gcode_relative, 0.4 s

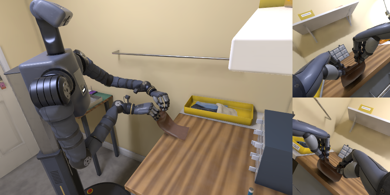R 475 -2 244, 65 -6 -76, 71 -30 64, 0, tips 14 41 125, 21 52 126, 5 51 126, -13 47 121, -27 49 109. L 526 59 245, 18 -63 -76, -43 64 -64, 0, tips 14 -42 125, 23 -53 126, 3 -51 126, -13 -47 122, -27 -49 109. Base. Camera 324 -817 768, 11 89 -44, 98 -16 -8

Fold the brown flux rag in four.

T1 G91 G1 X-2.8 Y2.9 Z22.5 A0.5 B1.1 C0.1 S0.0
T2 G91 G1 X-3.2 Y2.4 Z22.3 A1.2 B1.0 C0.0 S0.0
